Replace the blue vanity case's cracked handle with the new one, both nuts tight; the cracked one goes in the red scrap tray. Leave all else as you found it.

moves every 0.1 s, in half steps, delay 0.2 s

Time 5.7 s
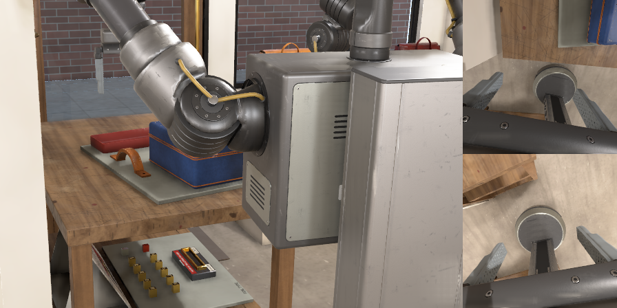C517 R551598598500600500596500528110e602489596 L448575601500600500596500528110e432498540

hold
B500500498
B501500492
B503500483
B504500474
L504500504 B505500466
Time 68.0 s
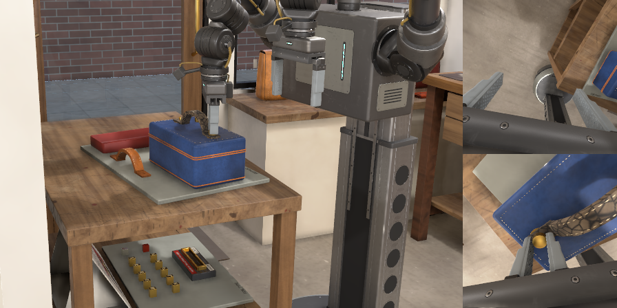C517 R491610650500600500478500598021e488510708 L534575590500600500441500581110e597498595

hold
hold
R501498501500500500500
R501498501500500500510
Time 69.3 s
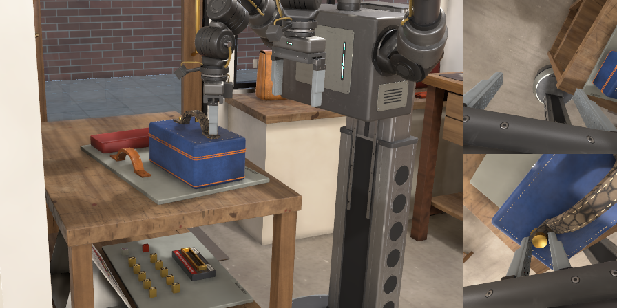C517 R491610650500600500511500599027e486511708 L534575590500600500441500581110e597498595

R500500500500614500500
R500500500500614500500
R500500500500612500500
R500500500500614500500
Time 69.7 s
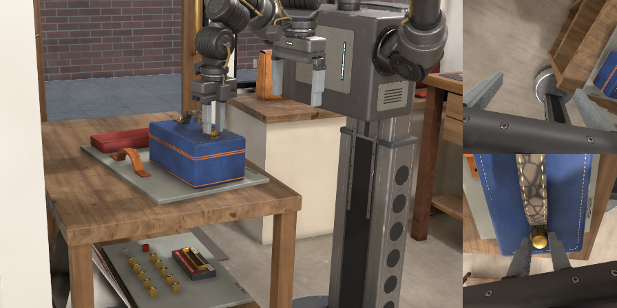C517 R491610650500600500582500558027e481517708 L534575590500600500441500581110e597498595

R501500501500614500500
R501500501500612500500e489516500
R500500500500612500500e500500500
R500500500500614500500e503496500
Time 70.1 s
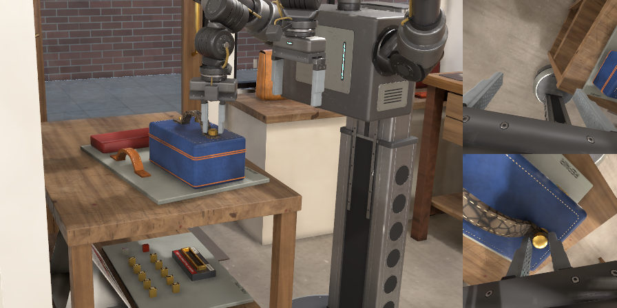C517 R491610650500600500598500478027e477522708 L534575590500600500441500581110e597498595

R501500501500614500500e501498499
R500498500500614500500e500500500
R500500500500614500500e500502500
R500500500500612500500e503498500
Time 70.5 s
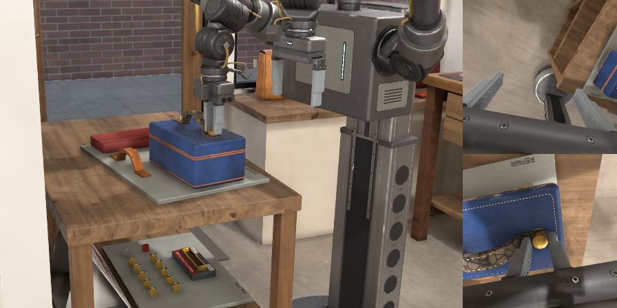C517 R491610650500600500558500419027e477522708 L534575590500600500441500581110e597498595

R501500501500614500500e500500500
R501498501500614500500e501498499
R500500500500614500500e499502499
R500500500500614500500e501500499
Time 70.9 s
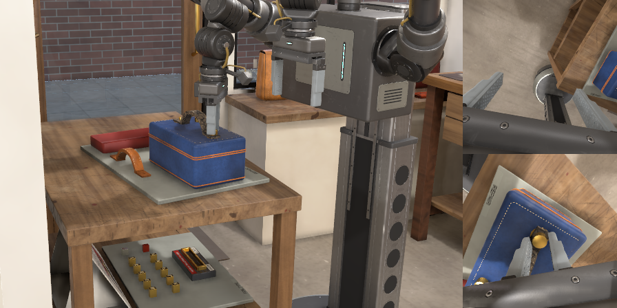C517 R491610650500600500468500405027e477522708 L534575590500600500441500581110e597498596

R500500500500612500500e499504499
R500500500500598500500e500500500
R500500500500578500500e501496501
R501500501500544500500
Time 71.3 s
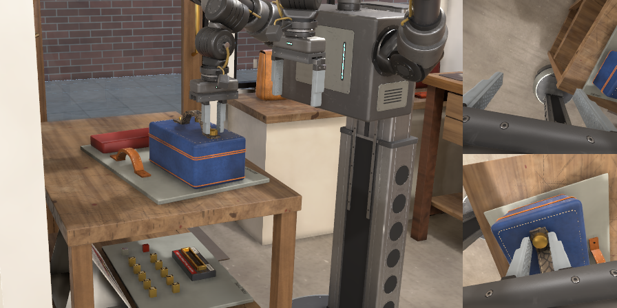C517 R491610650500600500413500451027e477523708 L534575590500600500441500581110e597498595

R500498503500516500500
R499500501
hold
R500500500500498500487
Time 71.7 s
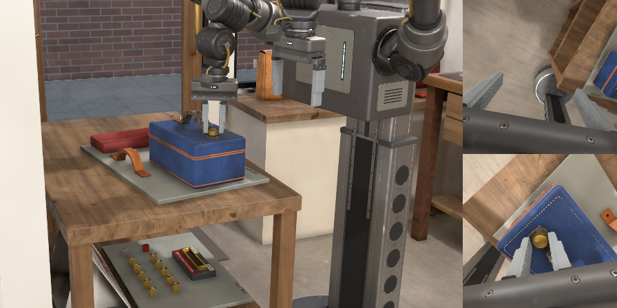C517 R491610650500600500400500497027e477523708 L535575590500600500441500581110e597498595

R500500500500494500500
R500500500500486500500
R500500500500468500500
R500500500500444500500
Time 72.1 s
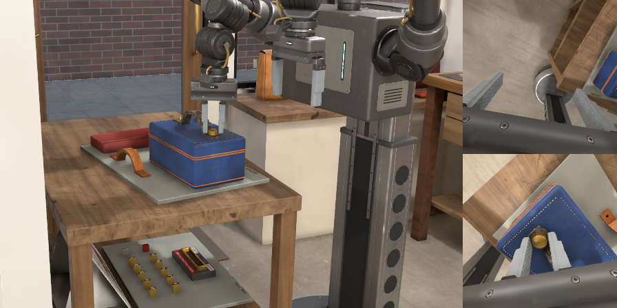C517 R491610650500600500400500495023e477523708 L534575590500600500441500581110e597498595

R500500500500418500500e514478500
R500498500500398500492
R500498500500388500500
R501498501500386500500e520474501
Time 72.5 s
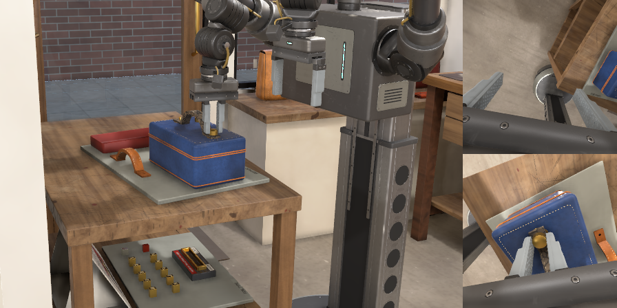C517 R491610650500600500406500466021e479520708 L534575590500600500441500581110e597498595

R501498501500386500500
R501498501500386500500
R501498501501386501500e524474497
R501498501500388500500
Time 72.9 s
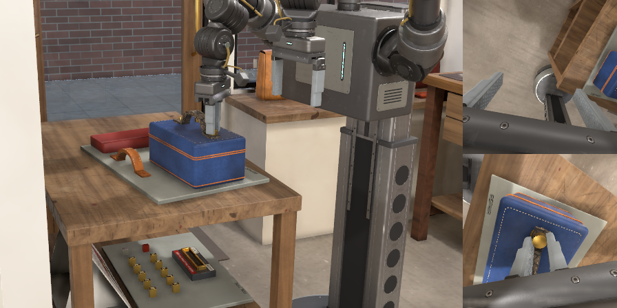C517 R491610650500600500471500404021e482515709 L534575590500600500441500581110e597498595

R501498501500388500500
R501498501500386500500e513490499
R501498501500386500500e501500501
R501498501500386500500e496502501
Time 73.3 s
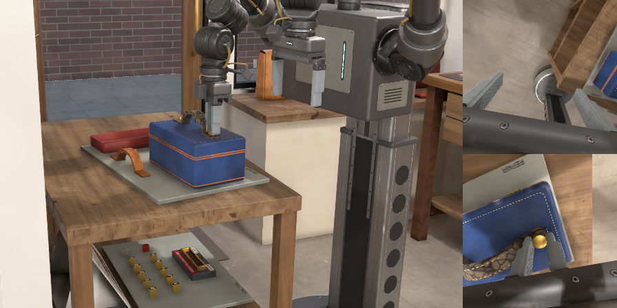C517 R491610650500600500552500415021e487510708 L534575590500600500441500581110e597498595

R501498501500388500500
R501498501500386500500e500500500
R500498503500386500500e494504503
R500498503500386500500e497500503
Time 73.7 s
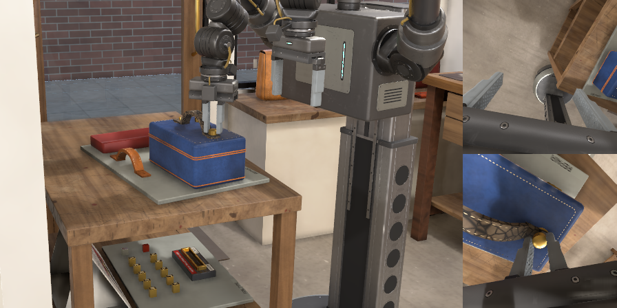C517 R491610650500600500598500482021e488510708 L534575590500600500441500581110e597498595

R500498503500388500500e499500501
R500498503500386500500e500500500
R500498503500386500500e501498501
R500498503500386500500e499500501
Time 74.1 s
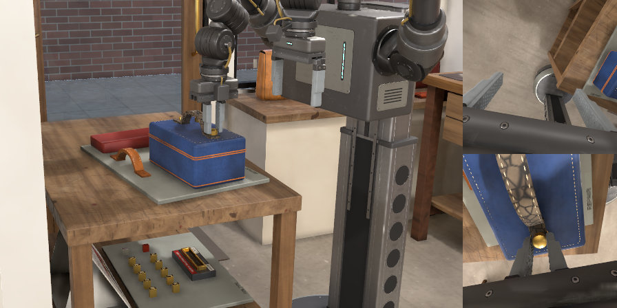C517 R491610650500600500579500561021e487510708 L534575590500600500441500581110e597498595

R499498501500386500500
R499498501500390500500
R499498501500402500500
R499500501501422501500
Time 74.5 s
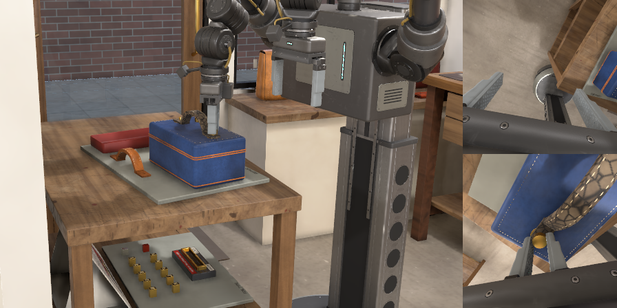C517 R491610650500600500507500600021e488510708 L534575590500600500441500581110e597498595

R499500501501454501500
hold
R499500501500498500500
hold
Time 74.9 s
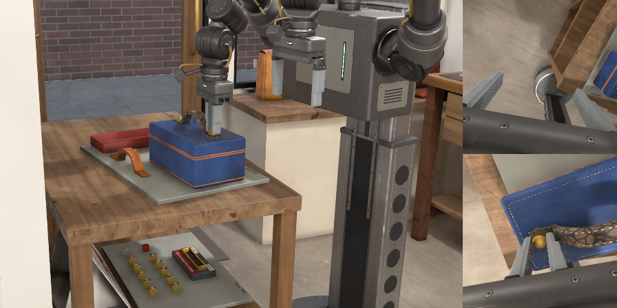C517 R491610650500600500452500588021e491507708 L535575590500600500441500581110e597498595

R500500500500502500510
R500500500500506500506
R500500500500514500500
R500500500500532500500
